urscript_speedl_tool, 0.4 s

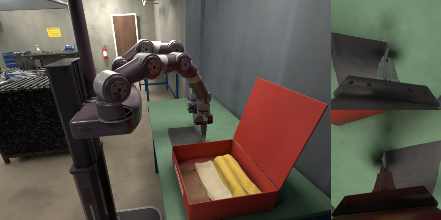R 195 567 939, 2 100 0, -99 2 -11, 3. L 176 567 1106, 2 100 1, 99 -2 12, 3. Base. Camera 631, -2 40 92, 100 4 0

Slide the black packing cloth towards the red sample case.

speedl(in_tool([0.002, 0.049, 0.001, 0.18, 0.01, 0.00]), a=5) # right
rq_move(254) # right
speedl(in_tool([0.001, -0.049, 0.002, -0.18, 0.02, 0.01]), a=5) # left
rq_move(255) # left
set_base([0.000, 0.000, 0.000])
